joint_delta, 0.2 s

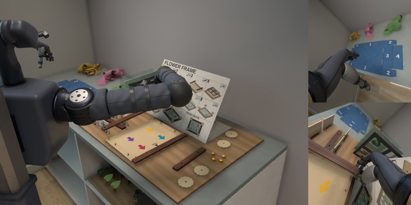R joints 110 78 -116 100 112 -50 -33, 512 -365 109, 0 0 -100, 70 72 0, 20, tips 16 29 125, 25 63 126, 6 64 125, -10 43 55, -22 41 50. L joints 90 43 -59 97 65 -97 45, 596 216 300, 0 0 -100, -100 0 0, 96, tips 15 12 123, 21 -106 124, 4 -106 125, -13 -107 122, -28 -104 102. Torso joints 623. Base. Camera -721 -634 748, 88 18 -44, 18 -98 -5

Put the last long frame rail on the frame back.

R478499505481532501433485t503536485i496480492m500483492r500500500l500500500 L500501500501500500500500 B500500500
